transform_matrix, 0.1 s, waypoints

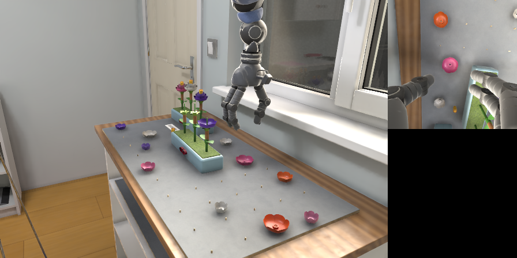R 831 -222 162, -3 0 -100, -100 0 3, 68, tips 0 -46 177, 15 45 178, -15 45 178. Base. Camera 262 -943 469, 44 83 -35, 88 -47 0
matrix: -0.002 -1.000 -0.028 0.831 -1.000 0.002 -0.003 -0.222 0.003 0.028 -1.000 0.162; gripper: 0.068; thumb: 0.000 -0.046 0.177; index: 0.015 0.045 0.178; middle: -0.015 0.045 0.178
base: 0.000 0.000 0.000

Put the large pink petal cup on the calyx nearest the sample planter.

matrix: -0.004 -0.999 -0.037 0.836 -1.000 0.004 -0.010 -0.226 0.011 0.037 -0.999 0.132; gripper: 0.069; middle: -0.015 0.046 0.178
